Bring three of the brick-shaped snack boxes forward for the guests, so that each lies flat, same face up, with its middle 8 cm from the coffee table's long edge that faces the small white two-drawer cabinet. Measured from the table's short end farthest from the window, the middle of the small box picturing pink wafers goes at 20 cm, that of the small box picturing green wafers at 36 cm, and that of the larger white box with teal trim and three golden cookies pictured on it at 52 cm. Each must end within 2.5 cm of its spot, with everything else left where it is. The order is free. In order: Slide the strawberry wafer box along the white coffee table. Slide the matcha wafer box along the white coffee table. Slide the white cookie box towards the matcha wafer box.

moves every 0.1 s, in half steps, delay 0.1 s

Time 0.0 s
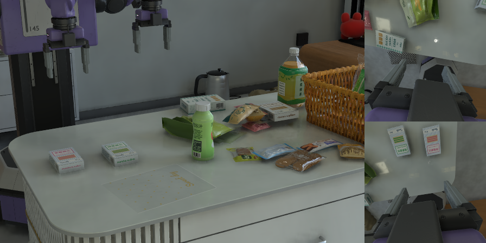C520 R418607648500600500410500456094e355520694 L475604712500600500410500456094e497532791

hold
R500512488
R498530471496500497500
R495554449494500497500
R494576430490500497500
R494590416489500494500
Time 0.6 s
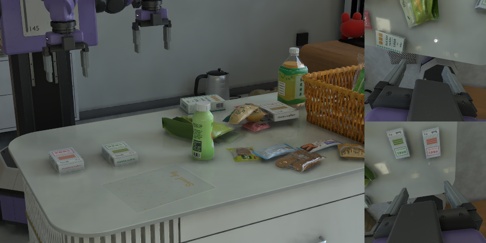C520 R418610645501600499410500456094e356522693 L475604712500600500410500456094e497532791

R497598413489500494500
R497604411487500494500
R496606415487500494500
R497606421487500494500
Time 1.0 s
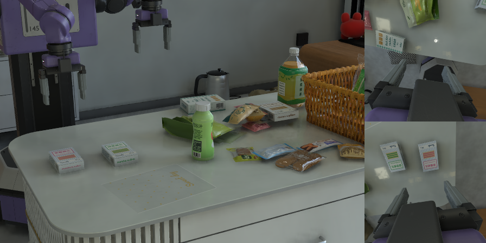C520 R417622634503600495410500456094e359532686 L475604712500600500410500456094e497532791

R498602431487500494500
R500592443487500494500
R502580458489500494500
R504560474
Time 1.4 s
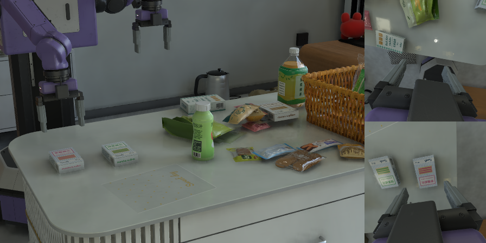C520 R417640621506599488410500456094e362544680 L475604712500600500410500456094e497532791

R502536486494500497500
hold
hold
hold
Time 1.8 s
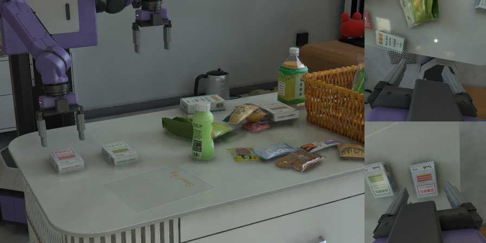C520 R417647618507599485410500456094e363550679 L475604712500600500410500456094e497532791

hold
R500502500
R503516496
R505532493
R506552489
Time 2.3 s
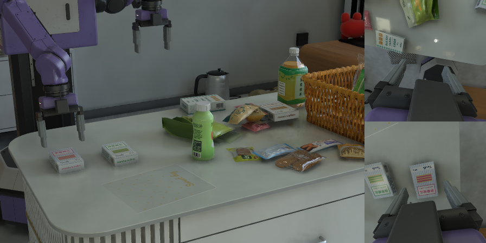C520 R417647618508598484410500456094e363550679 L475604712500600500410500456094e497532791

R506562489
R505558491
R505548493
R503530496
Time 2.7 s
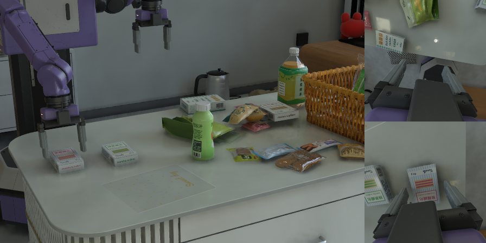C520 R418656616507599485410500456094e365558677 L475604712500600500410500456094e497532791

R502516498
hold
R500502500500500500472
R500500500
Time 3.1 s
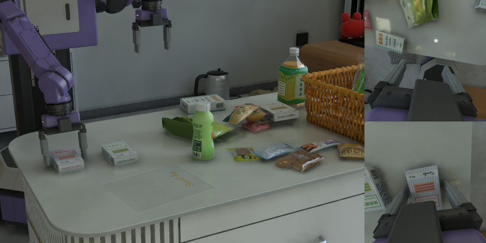C520 R418660616508598484410500456094e365562677 L475604712500600500410500456094e497532791

hold
hold
R500496500
R499472504
R499446508
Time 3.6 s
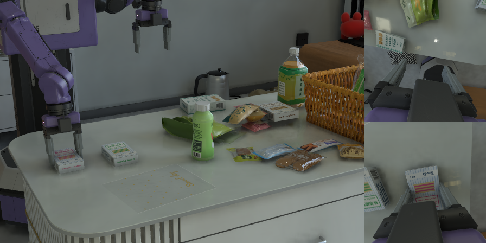C520 R418660616507599485410500456067e365562677 L475604712500600500410500456094e497532791

R497428522
R495426534
R495446532
hold
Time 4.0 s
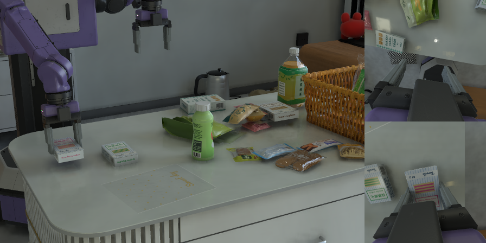C520 R418651618508598484410500456067e364553678 L475604712500600500410500456094e497532791

hold
hold
R500498502
hold
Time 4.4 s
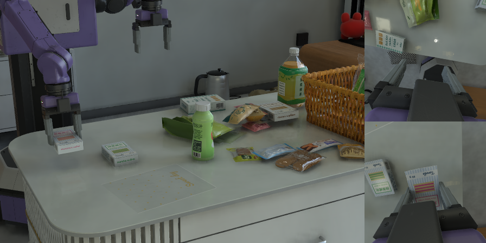C520 R418647621507598484410500456067e364548680 L475604712500600500410500456094e497532791

Re491500495
Re478506483
Re466512473
Re456516467
Re453522465
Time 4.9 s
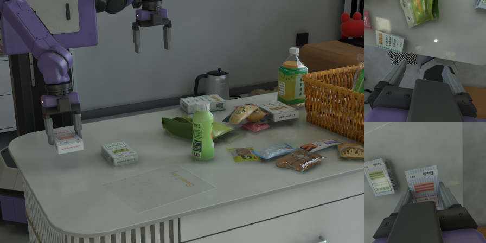C520 R418647621507599485410500456067e362549678 L475604712500600500410500456094e497532791

Re451528464
Re451536464
R499498504e452530471
R496494528e458502482
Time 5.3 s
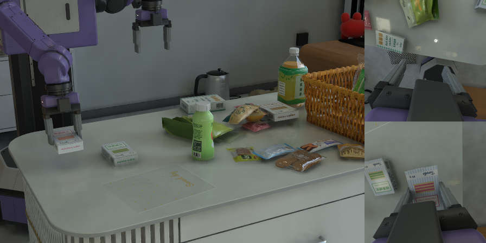C520 R418647621507599485410500456066e354553673 L475604712500600500410500456094e497532791

R491492559e464468495
R488488595e473438508
R486488621e479422519
R484490637e490418529
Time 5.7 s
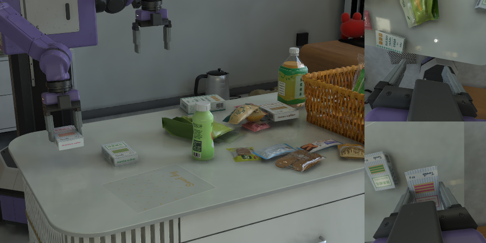C520 R417647627508598484410500456066e349551671 L475604712500600500410500456094e497532791

R483494645e499420534
R480498647502500500500
R480504647
R479512644
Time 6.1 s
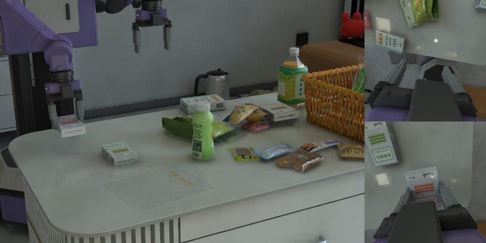C520 R415645648508598484410500456066e348538675 L475604712500600500410500456094e497532791

R480526637e543454553
R484546611e552480544
R486564579e556506530
R491568545e552522518
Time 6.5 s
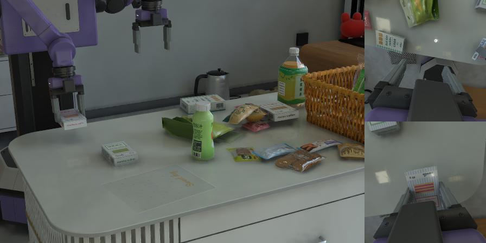C520 R412648669508598484410500456066e354530683 L475604712500600500410500456094e497532791

R497562522e541528508
R499544510e528524504
R500528502500500500527e516516500
Re508508501
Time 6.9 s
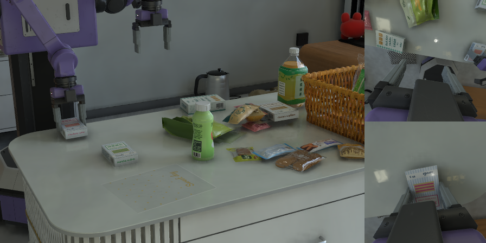C520 R412658675508599485410500456066e361534686 L475604712500600500410500456094e497532791

hold
hold
hold
hold
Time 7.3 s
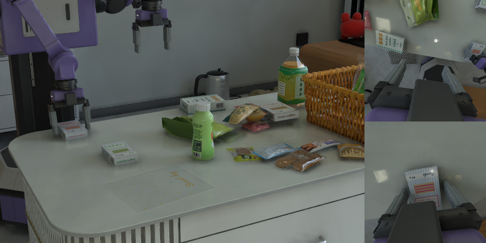C520 R412660675508599485410500456093e362535686 L475604712500600500410500456094e497533791

R500476502
R502450498
R516420484496500497500e460460500
R533406466493500495500e460462500
R559412442487500492500e477476503
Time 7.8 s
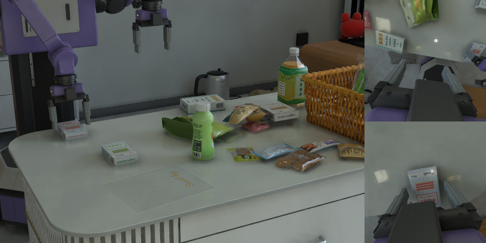C520 R412654674508598484410500456093e359531686 L475604712500600500410500456094e497533791

R580426421481500491500e500496502
R599446405477500491500e522518501
R606464396475500488500
R609480391475500488500
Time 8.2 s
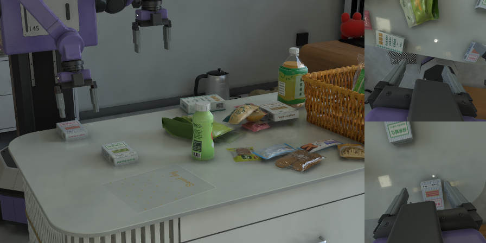C520 R422642664512596476410500456093e357529686 L475604712500600500410500456094e497532791

R609494391476500486500
R603508394476500486500e559576499
R593520401476500486500e557582500
R577530416477500489500e548582501
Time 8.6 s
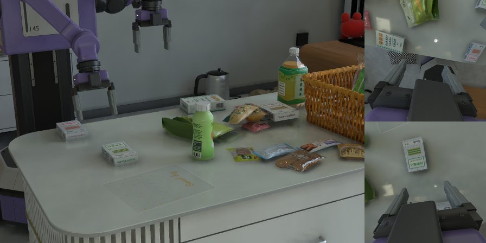C520 R439640648517592465410500456093e365538686 L475604712500600500410500456094e497532791

R558536436481500491500
R536530459
hold
hold
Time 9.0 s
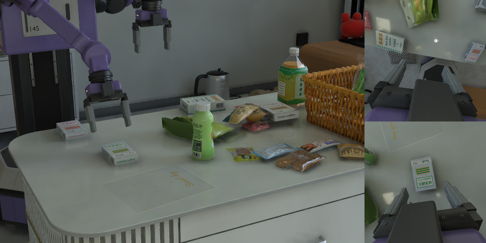C520 R449645636521587456410500456093e372550685 L475604712500600500410500456094e497533791

hold
hold
R500500500
R500502498
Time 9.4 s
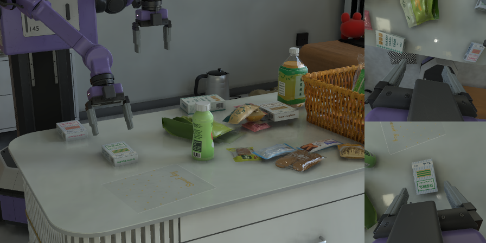C520 R450646635522587455410500456093e372552686 L475604712500600500410500456094e497533791

R505516491
R509534481
R514554472
R517564468
R515560470
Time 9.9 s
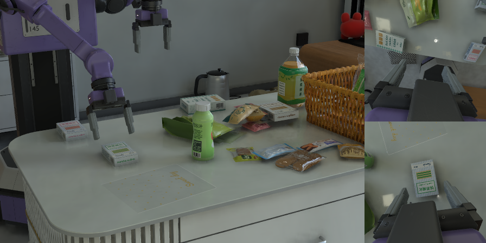C520 R451649633522587455410500456093e373556685 L475604712500600500410500456094e497533791

R512550475
R507532483
hold
hold
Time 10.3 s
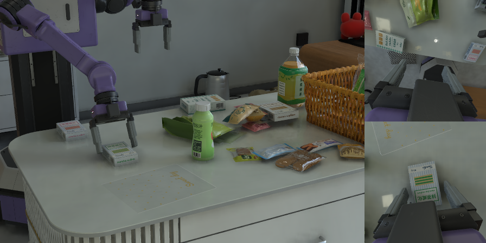C520 R453658629522587455410500456093e375568685 L475604712500600500410500456094e497533791

R500502498500500500472
hold
hold
R500500500
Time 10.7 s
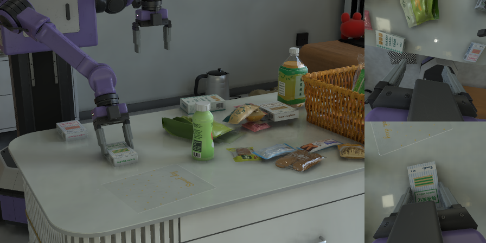C520 R453659628522587455410500456066e375569685 L475604712500600500410500456094e497533791

R500496500
R501474504
R501448510
R499428522e486424498
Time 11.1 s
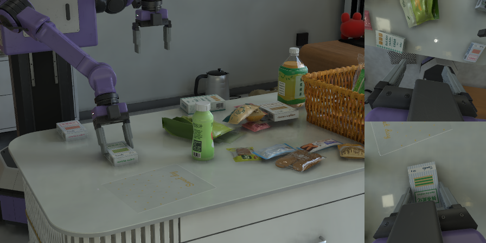C520 R453657629522587455410500456066e375569685 L475604712500600500410500456094e497533791

R495426534e486416502
R495444532e490436503
R497468520500500500500
hold
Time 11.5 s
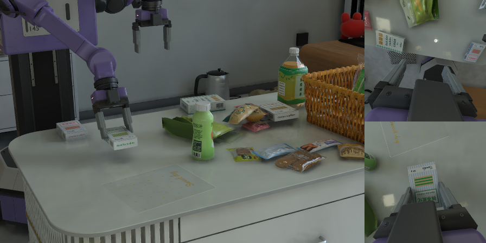C520 R453647633522586455410500456066e374557685 L475604712500600500410500456094e497532791

hold
hold
hold
hold
hold
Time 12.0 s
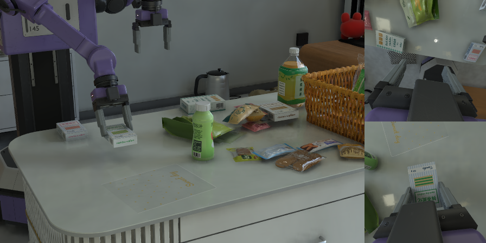C520 R452646633522587455410500456066e374556685 L475604712500600500410500456094e497532791

hold
R497496532
R492492566e497458510
R488490607e490444511
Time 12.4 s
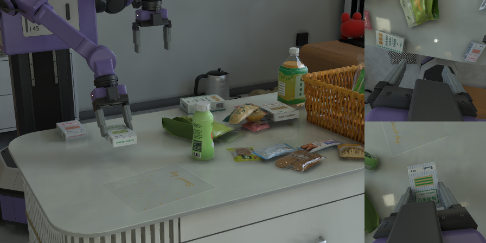C520 R452646634522587455410500456066e374555686 L475604712500600500410500456094e497533791

R484490633e487446508
R484492649e487454508
R483492657e491464509
R483496659e493480503
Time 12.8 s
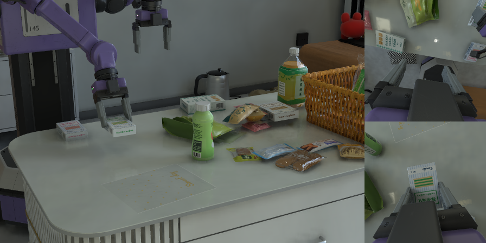C520 R451645651522587455410500456066e372547687 L475604712500600500410500456094e497532791

R483500659e501490506
R483508657e508512501
R484518653e512530498
R487540631e518560490
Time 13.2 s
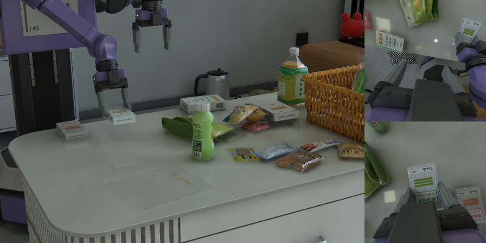C520 R448645675522586455410500456066e372544688 L475604712500600500410500456094e497532791

R489558601e518582486
R495568564e514590484
R497566534e512578490
R500548514e503556490
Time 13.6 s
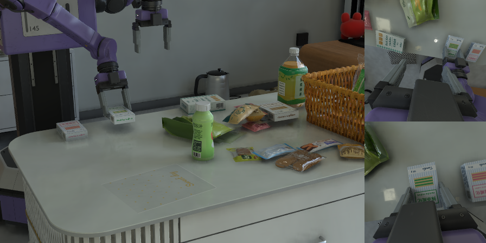C520 R446652693522587455410500456066e374554687 L475604712500600500410500456094e497532791

R499532504500498500527e499538492
Re495524491
hold
R500502500500500500500
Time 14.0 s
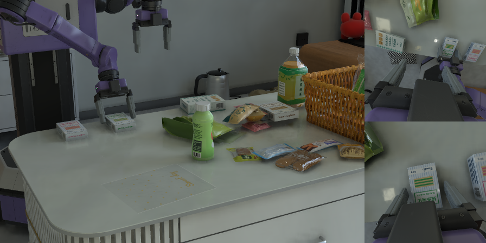C520 R446658695522587455410500456093e375562685 L475604712500600500410500456094e497532791

hold
hold
R500474500 L511508506500492500500
R498444500 L522516513500482500500
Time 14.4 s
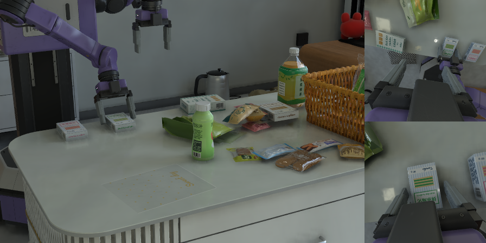C520 R446659695522587455410500456093e375563685 L475604712500600500410500456094e497532791

R490408499e473438488 L537526522500468500500
R478388499e460428482 L548534529500456500500
R452388499 L556540532500450500500
R425398499 L560544535500446500500
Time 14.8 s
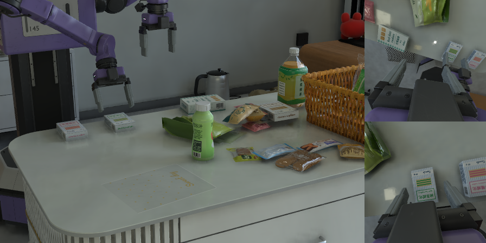C520 R445646695522587455410500456093e372555684 L481608715500600500419500442094e498534794

R399418497e417420472 L563546538500446500500e514538542
R381436497e407428470 L563548538500444498500e512540540
R375454496e405442472 L563550538500446498500
R375466496e406452476 L563552538500444498500
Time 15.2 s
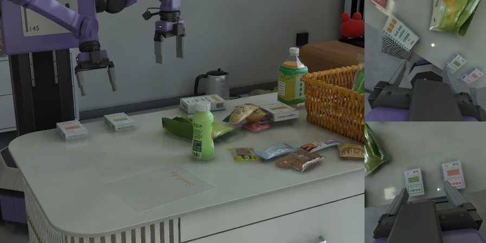C520 R430633694523587455410501456093e360543679 L490615720499600500439499421094e500540801

R387476498e416462482 L563552538500446500500
R403484498e427470485 L564554536500444500500
R433492500 L562556535500444500500
L560556535502444500500
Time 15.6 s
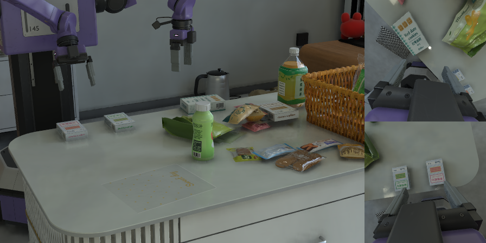C520 R414629694523586455410501455093e346536676 L500623726500600499464499407094e501547807

R484500500 L558558535502446498500
L558560533502446498500e503530519
L552560530500446498500
L547558527500444500500
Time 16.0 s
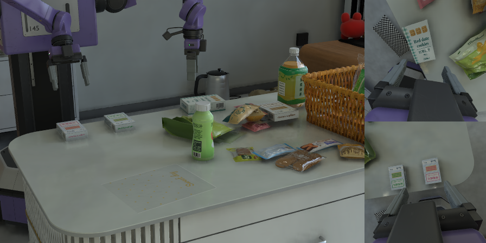C520 R411629694522587455410500456093e343535675 L509632731500600500493500400094e502551810

L537556522500444500500e503520505
L530552519500446500500
L520548513500456498500
L515540508500466498500
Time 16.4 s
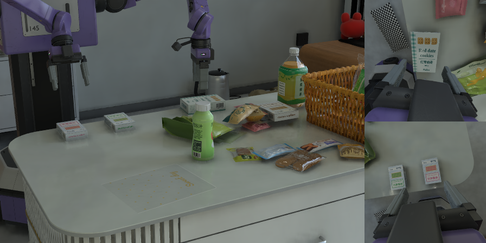C520 R410629694522587455410500456093e343535675 L515641734499600500522500402094e502555811

L507528505
hold
L502506500500496500500
hold
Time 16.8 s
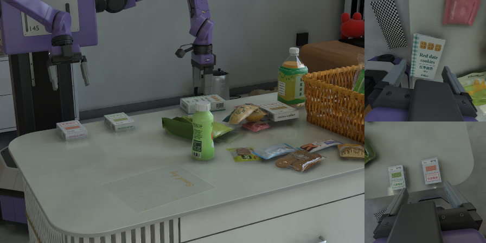C520 R411629694522587455410500456093e343535675 L516645735500600500532500405094e503556811

hold
hold
L500518500e502512500
L500538500498500500500e505522495
L500560500e508524485
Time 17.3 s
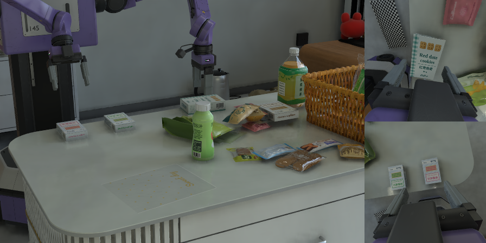C520 R410629694522587455410500456093e343535675 L516645735500600500533500406094e503556810

L502570500e510518475
L500566500e508506471
L500554500e506502471
L500534500e504504484
